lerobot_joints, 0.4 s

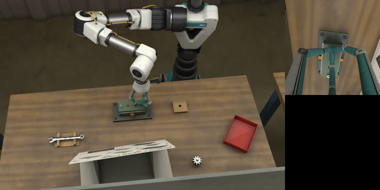R joints 139 63 -116 131 110 -88 78, 471 -264 77, 0 0 -100, 97 -26 0, 1, tips 0 -5 197, 6 4 198, -7 3 198. Torso joints 247. Base. Camera 1268 -207 1423, -53 -4 -85, -4 100 -2
{"j1.pos": 138.6, "j2.pos": 63.0, "j3.pos": -115.8, "j4.pos": 130.7, "j5.pos": 110.2, "j6.pos": -87.7, "j7.pos": 78.4, "grip.pos": 0, "thumb_x.pos": 0.0, "thumb_y.pos": -5.2, "thumb_z.pos": 197.2, "index_x.pos": 6.0, "index_y.pos": 3.7, "index_z.pos": 197.7, "middle_x.pos": -7.4, "middle_y.pos": 3.5, "middle_z.pos": 198.2, "t1.pos": 246.7, "forward.pos": 0.0, "left.pos": 0.0, "turn_left.pos": 0.0}

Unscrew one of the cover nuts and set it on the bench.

{"j1.pos": 134.2, "j2.pos": 63.6, "j3.pos": -111.1, "j4.pos": 130.6, "j5.pos": 109.3, "j6.pos": -89.6, "j7.pos": 14.0, "grip.pos": 0, "thumb_x.pos": 0.0, "thumb_y.pos": 1.1, "thumb_z.pos": 195.0, "index_x.pos": -3.4, "index_y.pos": -2.0, "index_z.pos": 193.5, "middle_x.pos": 4.2, "middle_y.pos": -2.4, "middle_z.pos": 193.8, "t1.pos": 246.6, "forward.pos": 0.0, "left.pos": 0.0, "turn_left.pos": 0.0}
